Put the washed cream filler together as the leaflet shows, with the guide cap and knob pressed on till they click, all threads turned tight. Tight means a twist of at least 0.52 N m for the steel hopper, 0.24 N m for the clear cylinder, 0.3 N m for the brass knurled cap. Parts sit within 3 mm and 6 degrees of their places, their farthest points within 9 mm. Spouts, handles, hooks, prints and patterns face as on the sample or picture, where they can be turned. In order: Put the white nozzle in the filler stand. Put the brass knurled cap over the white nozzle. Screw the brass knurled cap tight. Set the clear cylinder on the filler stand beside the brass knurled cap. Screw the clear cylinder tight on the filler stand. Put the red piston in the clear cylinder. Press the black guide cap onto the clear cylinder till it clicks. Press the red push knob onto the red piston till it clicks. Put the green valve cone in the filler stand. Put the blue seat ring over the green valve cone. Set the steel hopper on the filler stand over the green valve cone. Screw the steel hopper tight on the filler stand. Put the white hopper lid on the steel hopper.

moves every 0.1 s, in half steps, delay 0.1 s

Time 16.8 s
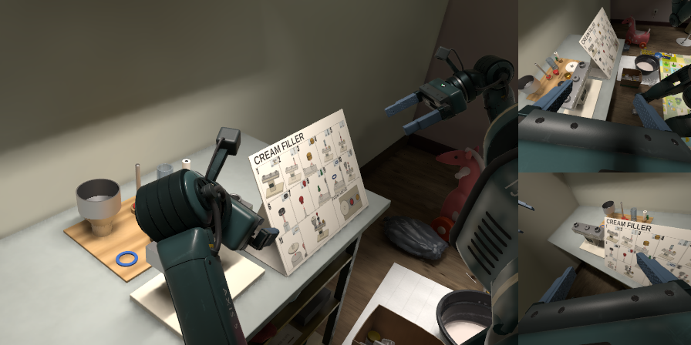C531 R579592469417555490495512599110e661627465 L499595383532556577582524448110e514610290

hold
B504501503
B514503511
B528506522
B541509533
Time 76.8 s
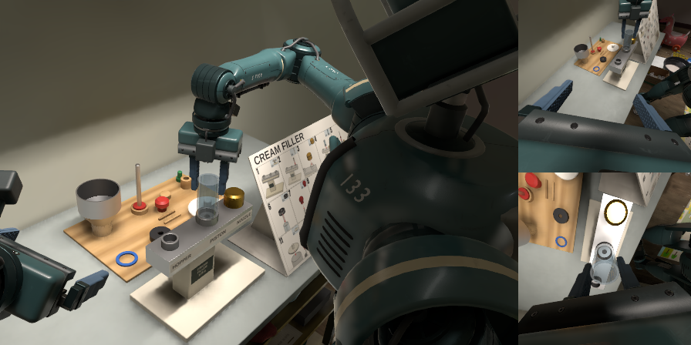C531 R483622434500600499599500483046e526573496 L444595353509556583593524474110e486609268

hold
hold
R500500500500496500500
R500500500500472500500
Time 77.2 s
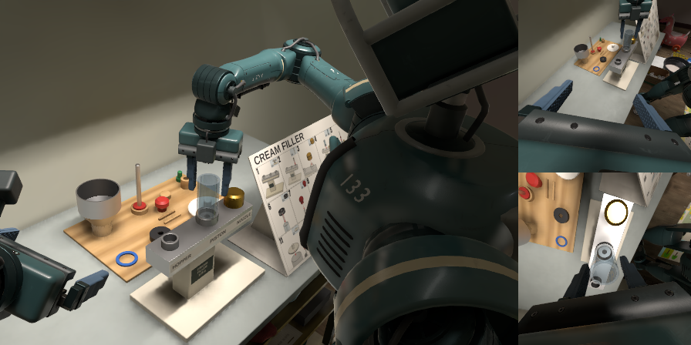C531 R483622433500600499599500484055e526573496 L444595353509556583593524474110e486609268

R500498500500442500500
R500498500500416500500e499494498
R498500501502400499500
R498500501502392499500
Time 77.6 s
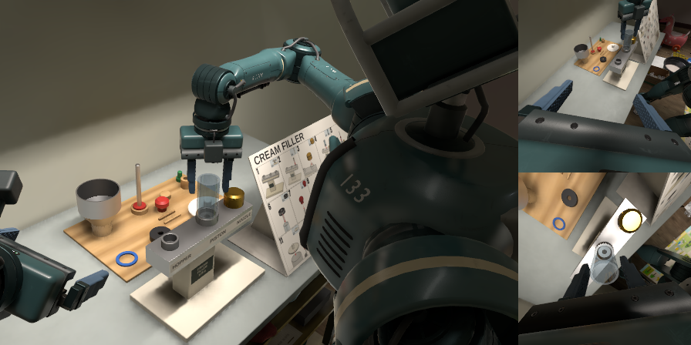C531 R483622434500600499592500539055e526573496 L444595353509556583593524474110e486610268

R500500500500390500500
R502500499500390500500
R502500499500390500500
R499500498500388500500e496498497
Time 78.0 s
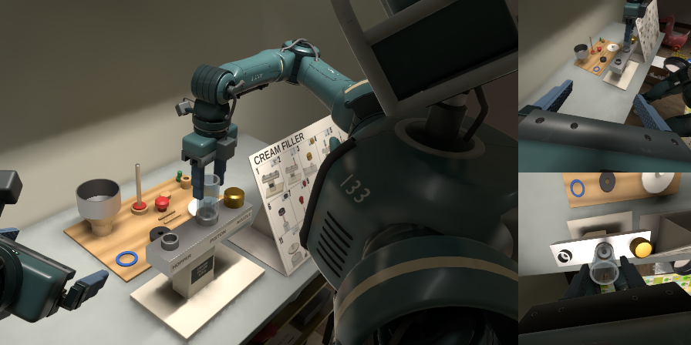C531 R483622434500600500535500594055e525574496 L444595353509556583593524474110e485609268

R498500501500388500500
R498500501500388500500
R500500500500390500500
R500500500502390499500
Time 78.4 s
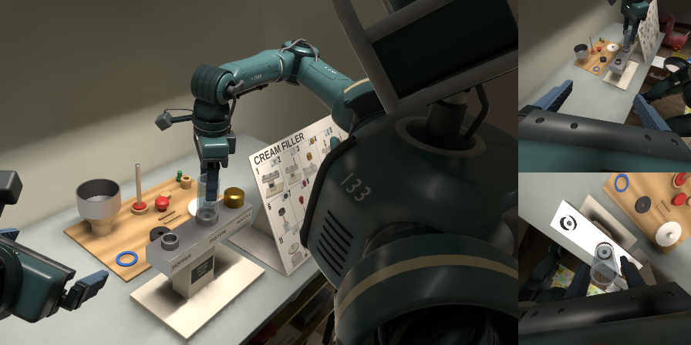C531 R483622433500600500456500590055e525574496 L444595353509556583593524474110e486609268

R500500500502390499500e500496500
R500500500500390500500
R500498500500390500500
R500500500500390500500
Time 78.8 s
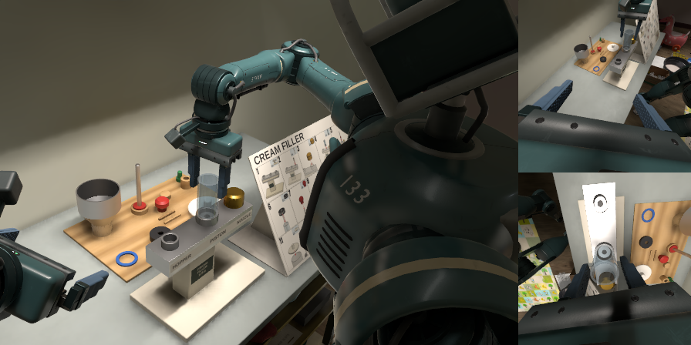C531 R483622433499600500405499530055e525574496 L444595353509556583593524474110e485610268

R500502500502388499500
R500500500502388499500e500498500
R500500500499390498500
R500500500499390498500
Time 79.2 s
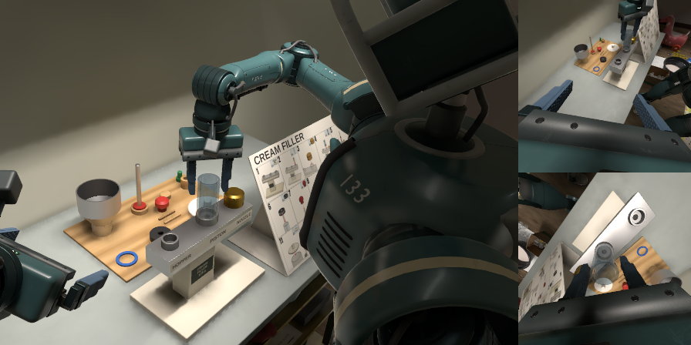C531 R483622433499600500413500451055e525574496 L444595353509556583593524474110e486609268

R500500500500388500500
R500500500500390500500
R500500500502390499500e499500498
R500500500502388499500
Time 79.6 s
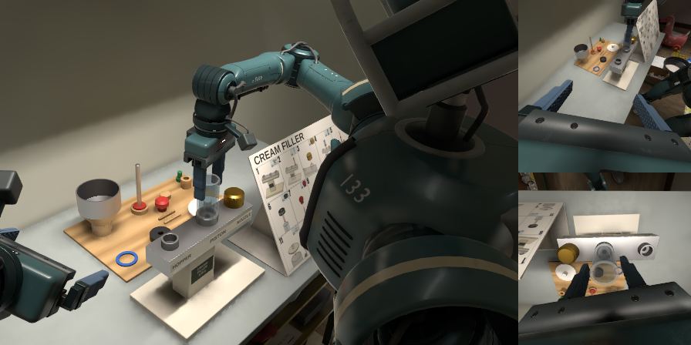C531 R483622434499600500475500403055e525575496 L444595353509556583593524474110e486609268

R500500500500392500495
R500500500500406500500
R500500500500426500495e498498501
R500500500500456500500
